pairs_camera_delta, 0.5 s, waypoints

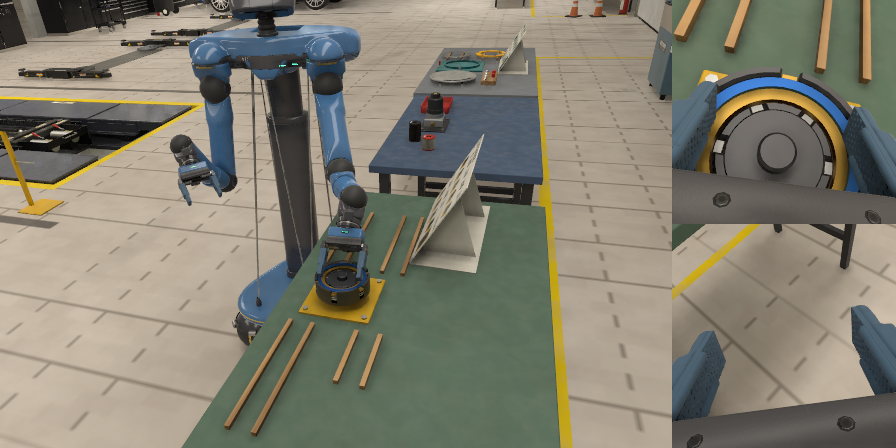R -438 -91 1687, 45 82 -35, -86 29 -42, 94. L 10 129 1320, -17 90 -41, -97 -7 25, 94. Base. Camera 848, -6 -87 -49

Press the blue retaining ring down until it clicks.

R: position x=+0 y=+0 z=+0 | L: position x=+1 y=+11 z=+7 grip=+1 | base forward=+0 left=+0 turn_left=+0.0
